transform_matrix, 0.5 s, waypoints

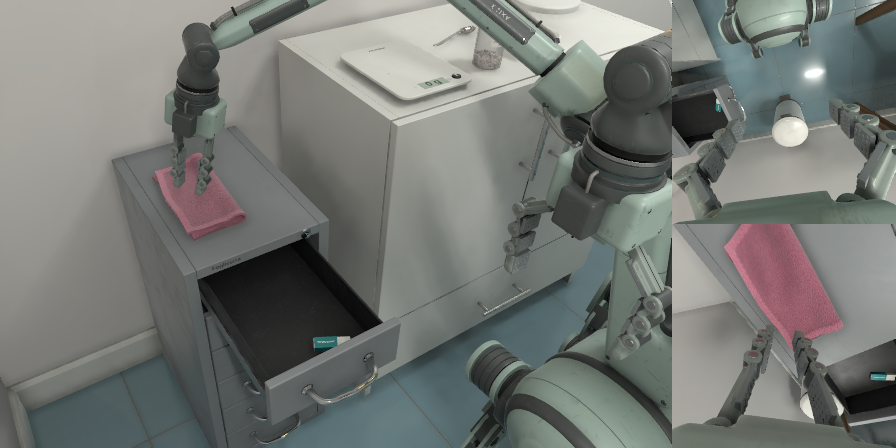R 564 -625 706, 15 -14 -98, -63 75 -20, 28. L 407 -5 870, 0 0 -100, 0 100 0, 116. Camera 809 192 1283, -43 -64 -63, -84 54 2
right matrix: -0.759 -0.634 0.148 0.564 -0.651 0.747 -0.138 -0.625 -0.023 -0.201 -0.979 0.706; gripper: 0.028
left matrix: -1.000 0.000 -0.001 0.407 0.000 1.000 0.000 -0.005 0.001 0.000 -1.000 0.870; gripper: 0.116

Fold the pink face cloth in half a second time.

right matrix: -0.995 -0.100 0.022 0.542 -0.102 0.981 -0.165 -0.579 -0.005 -0.167 -0.986 0.721
left matrix: -1.000 0.000 -0.001 0.407 0.000 1.000 -0.001 -0.005 0.001 -0.001 -1.000 0.870
